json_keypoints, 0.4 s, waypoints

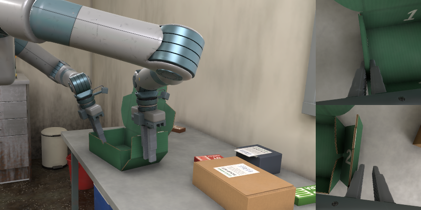R 506 -243 69, 10 1 -99, 6 -100 0, 20. L 479 86 40, 37 2 -93, 7 -100 0, 9. Base. Camera -39 -1078 434, 55 81 -19, 83 -56 4
{"right": {"points": [493.6, -243.7, 188.7, 504.5, -222.5, 69.4, 507.0, -262.7, 69.2]}, "left": {"points": [434.1, 82.7, 151.0, 479.9, 71.1, 39.7, 478.0, 100.1, 39.7]}, "base": [0.0, 0.0, 0.000]}

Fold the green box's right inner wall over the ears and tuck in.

{"right": {"points": [490.9, -198.2, 187.4, 501.8, -176.9, 68.1, 504.4, -217.2, 68.0]}, "left": {"points": [434.6, 82.9, 150.2, 480.2, 72.6, 38.9, 478.5, 98.9, 38.9]}, "base": [0.1, 0.0, 0.000]}
